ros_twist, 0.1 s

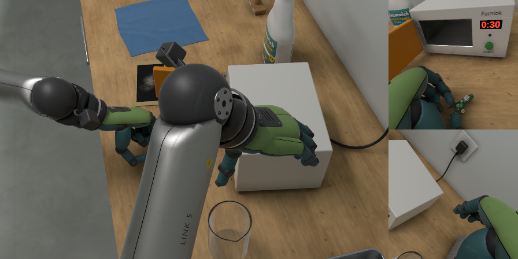R 627 -180 232, 0 0 -100, 100 7 0, 96, tips 15 -12 123, 21 106 124, 4 106 125, -13 107 122, -28 104 102. L 528 36 23, 17 -44 -88, -97 -23 -7, 6, tips 18 -31 107, 18 -60 109, 6 -43 68, -10 -41 60, -21 -40 54. Camera 402 -499 777, 24 58 -78, 92 -39 -2

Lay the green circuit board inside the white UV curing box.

right_twist: {linear: {x: 0.000, y: 0.000, z: 0.000}, angular: {x: 0.00, y: 0.00, z: 0.00}}
right_gripper: {position: 0.096}
right_thumb: {thumb_x: 0.000, thumb_y: 0.000, thumb_z: 0.000}
right_index: {index_x: 0.000, index_y: 0.000, index_z: 0.000}
right_middle: {middle_x: 0.000, middle_y: 0.000, middle_z: 0.000}
right_ring: {ring_x: 0.000, ring_y: 0.000, ring_z: 0.000}
right_little: {little_x: 0.000, little_y: 0.000, little_z: 0.000}
left_twist: {linear: {x: 0.104, y: 0.011, z: 0.017}, angular: {x: -0.25, y: -0.12, z: 0.69}}
left_gripper: {position: 0.000}
left_thumb: {thumb_x: 0.000, thumb_y: 0.000, thumb_z: 0.000}
left_index: {index_x: 0.000, index_y: 0.000, index_z: 0.000}
left_middle: {middle_x: 0.000, middle_y: 0.000, middle_z: 0.000}
left_ring: {ring_x: 0.000, ring_y: 0.000, ring_z: 0.000}
left_little: {little_x: 0.000, little_y: 0.000, little_z: 0.000}
